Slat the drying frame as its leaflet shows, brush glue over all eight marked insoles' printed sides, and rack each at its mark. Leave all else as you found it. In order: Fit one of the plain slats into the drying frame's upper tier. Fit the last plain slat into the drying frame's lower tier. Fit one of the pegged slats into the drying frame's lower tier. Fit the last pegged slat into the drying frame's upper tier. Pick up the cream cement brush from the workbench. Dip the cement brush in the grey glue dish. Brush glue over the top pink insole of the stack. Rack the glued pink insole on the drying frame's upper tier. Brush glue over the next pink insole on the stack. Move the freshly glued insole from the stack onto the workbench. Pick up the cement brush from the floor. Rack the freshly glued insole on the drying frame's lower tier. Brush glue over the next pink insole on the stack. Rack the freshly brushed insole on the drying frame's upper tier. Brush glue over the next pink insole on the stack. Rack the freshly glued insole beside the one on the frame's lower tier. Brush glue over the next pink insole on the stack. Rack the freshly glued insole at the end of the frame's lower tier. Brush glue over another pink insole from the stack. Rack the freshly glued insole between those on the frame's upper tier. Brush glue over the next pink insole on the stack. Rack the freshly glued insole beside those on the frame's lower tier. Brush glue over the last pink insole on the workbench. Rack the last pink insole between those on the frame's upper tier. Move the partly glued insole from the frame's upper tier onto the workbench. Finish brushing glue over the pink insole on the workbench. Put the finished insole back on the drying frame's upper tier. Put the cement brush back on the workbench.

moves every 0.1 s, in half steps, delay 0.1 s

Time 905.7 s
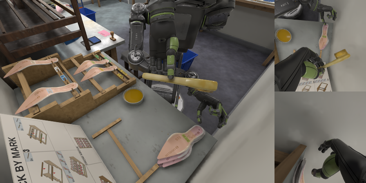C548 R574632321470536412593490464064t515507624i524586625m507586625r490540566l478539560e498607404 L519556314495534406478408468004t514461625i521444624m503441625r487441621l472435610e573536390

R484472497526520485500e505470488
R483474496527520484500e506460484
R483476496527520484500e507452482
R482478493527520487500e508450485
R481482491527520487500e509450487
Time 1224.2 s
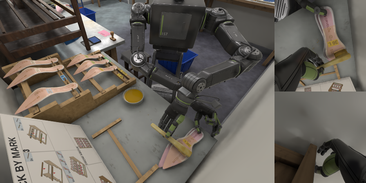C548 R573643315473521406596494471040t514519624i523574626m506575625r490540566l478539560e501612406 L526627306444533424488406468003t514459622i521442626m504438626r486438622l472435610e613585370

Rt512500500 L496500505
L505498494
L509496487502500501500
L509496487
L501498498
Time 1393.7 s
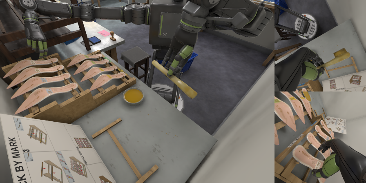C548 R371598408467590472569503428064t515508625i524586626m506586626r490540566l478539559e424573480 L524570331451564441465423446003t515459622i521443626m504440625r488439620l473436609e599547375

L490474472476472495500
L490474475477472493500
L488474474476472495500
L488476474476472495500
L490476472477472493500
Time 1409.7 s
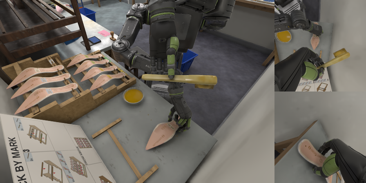C548 R540643326467590472567501426043t517517624i522574626m503575625r490540566l478539559e480591402 L519557314495534406478408468003t515459622i521443626m504440625r488439620l473436609e573540387

hold
Rt498501500i500503500m500501500
Rt497489500i500512500m500510500
Rt497487499i500513500
Rt498488499i500512499m500510499
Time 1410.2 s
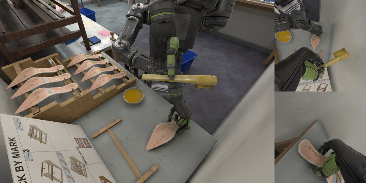C548 R540643326467590472567501426059t515509624i522584626m503582625r490540566l478539559e480591402 L519557314495534406478408468003t515459622i521443626m504440625r488439620l473436609e573540387

Rt499498500i500502500m500504500
Rt500504501i499498500m501501501
Rt500506501i499496500m501498501
hold
hold
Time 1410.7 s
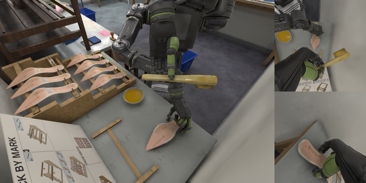C548 R540643326467590472567501426060t514509625i521584625m504585625r490540566l478539559e480591402 L519557314495534406478408468003t515459622i521443626m504440625r488439620l473436609e573540387

hold
Rt500501500
hold
hold
hold
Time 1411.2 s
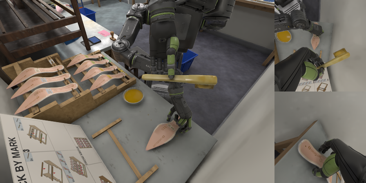C548 R540643326467590472567501426059t514510625i521584625m504584625r490540566l478539559e480591402 L519557314495534406478408468003t515459622i521443626m504440625r488439620l473436609e573540387

R508476509t501504500i503492500m502491500
R517456517499500502500i503490500m502490500
R527446524492498506500t501504500i502496500m502495500
R532450528484494512500t501504500i500496500m501497500
R530468526477492517500t500504500i500498500
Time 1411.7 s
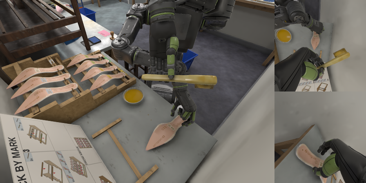C548 R545633330464587465569500427047t515515625i524577625m506576626r490540566l478539559e480587401 L519557314495534406478408468003t515459622i521443626m504440625r488439620l473436609e573540387

R524486521473492519500t500504500 L502500504
R521494518473492519500t500503499i500498499m500497499e511498496 L498514509500506503500
R521496518473490519500t501509498i500495499m500495498r500500498l501500498e511498496 L495530514499512507500
R522498517471490518500t500501500i500501500m499500500r500500501l501500500e514502496 L493550523499520513500
R521500516471490518500i500502501m500502501r500500501l500500501e513508498 L488568532502528515500
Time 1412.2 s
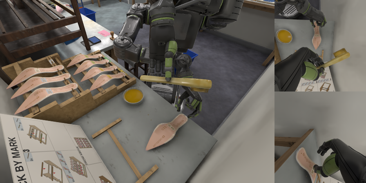C548 R551630334455567441575494435034t515523623i524572625m506572624r490540565l479539558e483587401 L517563317485533407480407470003t515459622i521443626m504440625r488439620l473436609e583542382

R519502514473488519500 L487578536504530520500
R518506513474486517500 L483582538504532520500
R516510512474482515500 L483582538503532518500
R516514509474480515500 L483582535503532518500
R513518506477478514500 L485590532503528518500
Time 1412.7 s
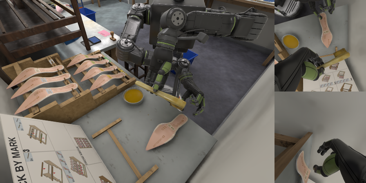C548 R556631335457543420585491449040t515520624i524575626m506574626r490540566l478539560e484590401 L511586327453530417488405472003t515459622i521443626m504440625r488440620l473436609e601556372

R514522505478476513500 L489598530502524515500
R511526502480476511500e493512505 L496602523501516508500
R509528502482476511500 L502596515500508503500
R506532502486482509500 L506578511
R503536503493492505500 L506554508
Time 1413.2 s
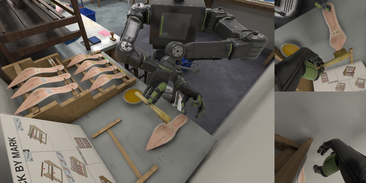C548 R560638336472524407595493469040t515520624i524575626m506575626r490540566l478539560e482595402 L510612332440527424492404473003t515459622i521442626m504440625r488440620l473436609e608571370

R502522501496496502500 L503528505
R500506503 L500506503500500500500
R499498502500500500500
hold
hold
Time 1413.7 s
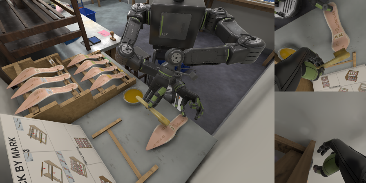C548 R560641336473522406596493471040t515520624i524575626m506575626r490540566l478539560e483597403 L510616332440527424492404472003t515459622i521442626m504440625r488440620l473436609e608574370

hold
hold
hold
L497496500
hold
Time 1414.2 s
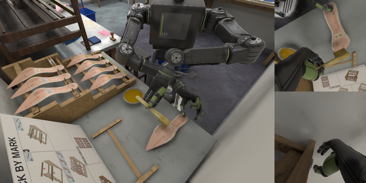C548 R560641336473522406596493471040t515520624i524575626m506575626r490540566l478539560e483597403 L510616332440527424492404472003t515459622i521442626m504440625r488440620l473436609e608574370

hold
hold
hold
R499506502
R499516502
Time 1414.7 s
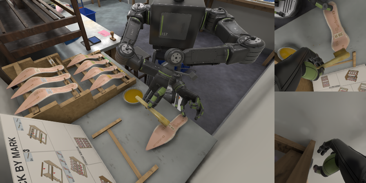C548 R560642335473522406596493471040t515520624i524575626m506575626r490540566l478539560e483598403 L510615332440527424492404472003t515459622i521442626m504440625r488440620l473436609e608574370

R500520503
R500520503
R500512503 L500498503
Rt504499500
Rt506499501
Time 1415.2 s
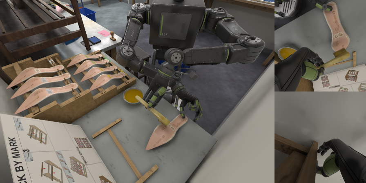C548 R560645336473522406596494471040t510520624i524575626m506575626r490540566l478539560e484600404 L510615332440527424492404473003t515459622i521442626m504440625r488440620l473436609e608574370

Rt507499501
Rt508499501
Rt509500501
Rt510500500
Rt511500500
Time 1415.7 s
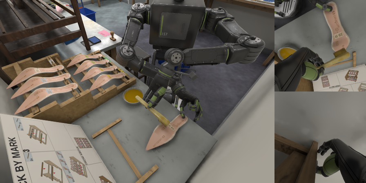C548 R560645336473522406596494471040t511520624i524575626m506575626r490540566l478539560e484600404 L510615332440527424492404472003t515459622i521442626m504440625r488440620l473436609e608574370

hold
Rt512499500
L500500503499500502500
Rt512499500 L507508504495500506500
Rt513499501 L516520509489498509500e526516501
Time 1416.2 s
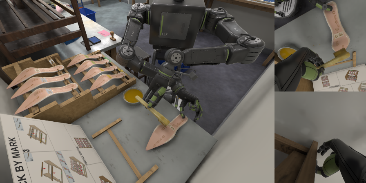C548 R560645335473521406596494471040t512519624i524575626m506575626r490540566l478539560e484600404 L511616333440524424494404474003t515459622i521442626m504440625r488440620l473436609e609575370

Re503498500 L526532512485498514500e535526499
L527536515483498517500
Rt514500500 L522528511485498514500
L513524509489498509500
L502526507
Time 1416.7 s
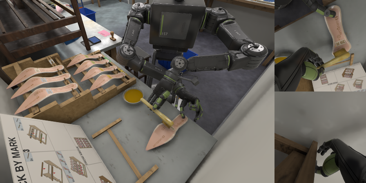C548 R560645335473521406596494471041t513519624i524575626m506575626r490540566l478539560e484599403 L516624335439507421506401487003t515459622i521442626m504440625r488440620l473436609e618583371

Rt514500500 L495532509
L489520512498500499500
Rt515500500 L487508515
L486502519497500497500
L490500515
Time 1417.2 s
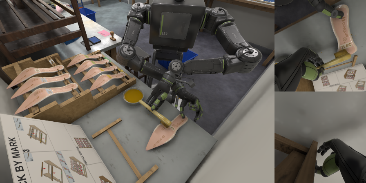C548 R560645335473521406596494471041t513519624i524575626m506575626r490540566l478539560e484599403 L514628339439505421506401489003t515459622i521443625m504439625r488438621l473436609e615588371

L497498503500500500500
Rt516500500 L508498488503500503500
L513496482503500503500e517490499
Rt516500499 L512496486e514490499
L501498498e503498500
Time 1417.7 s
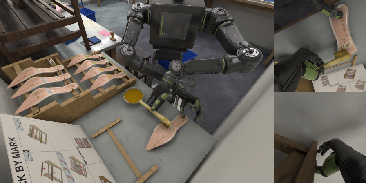C548 R560645335473521406596494471041t514519624i524575626m506575626r490540566l478539560e484599403 L515628337439506421506401488003t515459622i521443625m504439625r488438621l473436609e616587371

Rt516501499 L489500512e487502499
L484502518498500499500
Rt516501500 L487500515497500497500
L496498502500500500500
Rt517501500 L508496488
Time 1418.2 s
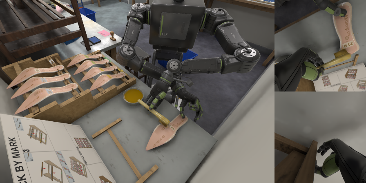C548 R560644335473521406596494471040t514519624i524575626m506575626r490540566l478539560e484599403 L513628339439506421506401489003t515459622i521443625m504439625r488438621l473436609e613587371

L514496483503500503500
L512496486
L500498500
L487500512498500499500
L483502520497500497500
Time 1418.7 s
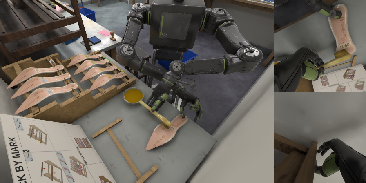C548 R560644335473521406596494471041t515519624i524575626m506575626r490540566l478539560e484599403 L514628337439506421506401488003t515459622i521443625m504439625r488438621l473436609e615587371

L486502517
L497500503
L509496487502500501500
L514496481503500503500
L513496485503500503500
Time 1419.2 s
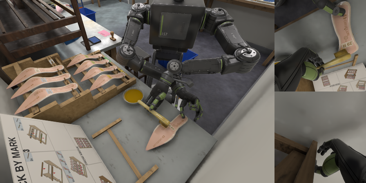C548 R560644335473521406596494471040t515519624i524575626m506575626r490540566l478539560e484599403 L514628337439506421506401488003t515459622i521443625m504439625r488438621l473436609e615587371

L500498500
L488500514498500499500
L483502520497500497500e477496499
Rt516501500 L486500517
L496498505
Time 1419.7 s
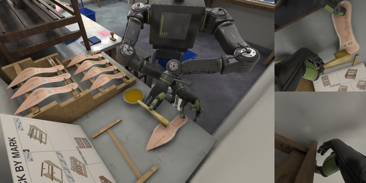C548 R560644335473521406596494471040t515519624i524575626m506575626r490540566l478539560e484599403 L512628339440506421505401489003t515459622i521443625m504439625r488438621l473436609e612587371

L507498492502500501500
Rt515501499 L512496486
L512490486503500503500
L509472492
L505454494501500498500
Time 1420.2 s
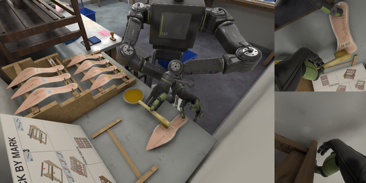C548 R560644335473521406596494471041t515519624i524575626m506575626r490540566l478539560e484599403 L514626336440506421507401487003t515459622i521443626m504439625r488439620l473436609e615585371

L492454491507500492500
Rt514501500 L483460486513500488500
L478462486516502485500
Rt514502500e500510503 L481466486515500486500e464454498
L488478492508500491500
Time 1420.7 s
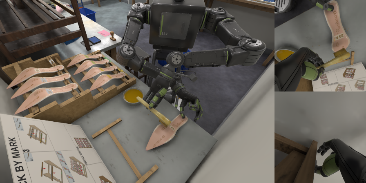C548 R560644335473521406596494471041t515519624i524575626m506575626r490540566l478539560e484599403 L510616332441521422496403477003t515459622i521443626m504440625r488439620l473436609e609574370

L496492499
hold
hold
hold
Rt513501500
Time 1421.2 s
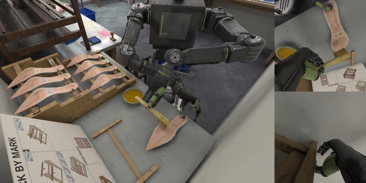C548 R560644335473521406596494471040t515519624i524575626m506575626r490540566l478539560e484599403 L510615332441523422494403476003t515459622i521443626m504440625r488439620l473436609e608573370

L502500501
hold
L500500500
hold
hold
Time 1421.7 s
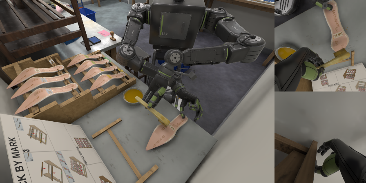C548 R560644335473521406596494471040t514519624i524575626m506575626r490540566l478539560e484599403 L510616332441523422494403476003t515459622i521443626m504440625r488439620l473436609e608573370

hold
hold
hold
Rt513501499 L502494501
L502472501
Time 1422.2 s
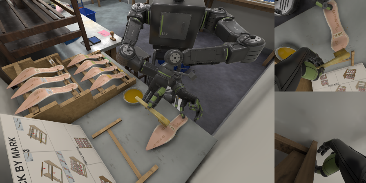C548 R560644335473521406596494471040t514519624i524575626m506575626r490540566l478539560e484599403 L510615332441523422494403476003t515459622i521443626m504440625r488439620l473436609e608573370

L501446498501498498500
Rt513501500 L505422491501490493500
R499508504 L507406482499484489500
R497496503 L507400477499478486500
R497486503 L510408474500476484500
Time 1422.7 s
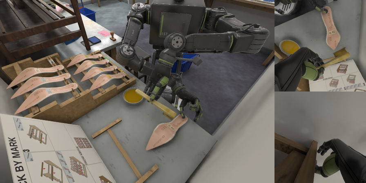C548 R560644335473521406596494471040t516520624i524575626m506575626r490540566l478539560e484599403 L512595328452527416490404475003t515459622i521442626m504440625r488439620l473436609e603560371

R500486503 L506442484501484490500
Rt506501500 L503480497
Rt503501500
Rt502500500
Rt501500500
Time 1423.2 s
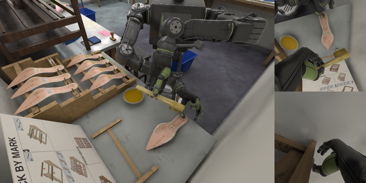C548 R560642335473522406596494471040t522520624i524575626m506575626r490540566l478539560e483598403 L513588326460529413488404473003t515459622i521442626m504440625r488439620l473436609e600556372

R500498503t499493500i500507500m500507500 L501488498498498499500
R502486504t498486500i500512500m500512500 L506454487499486492500
R503476505501502498500t497484500 L510418474500476484500
R499474504505504497500t495491500 L511402470500474482500
R495478503512508492500t495498500e497478495 L511404470499474483500
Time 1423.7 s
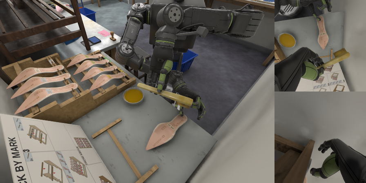C548 R560639336472525407595493470066t519505625i524586626m506586626r490540566l478539560e483596403 L516573320475532409483406471003t515459622i521442626m504440625r488439620l473436609e590547377

R490480499520512489500t496502500 L509414471499474483500
R489476498525514487500 L508428475499478486500
R486474498526516485500 L508452485499486492500
R486472498529516485500t500501500 L507470492498492496500
R489476498529516485500
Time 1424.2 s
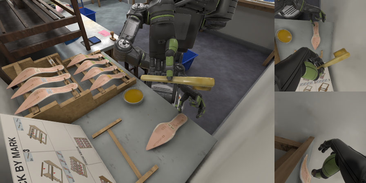C548 R556634335465549420589491455065t515507625i524586626m506586626r490540566l478539560e481589402 L519557314494534406478408468003t515459622i521442626m504440625r488439620l473436609e573541387

R487478494529516485500 L503494500498498499500
R484482491529516485500e494470498 L502498501
R482484490527516484500
R481488489529516485500
R479490487529516485500
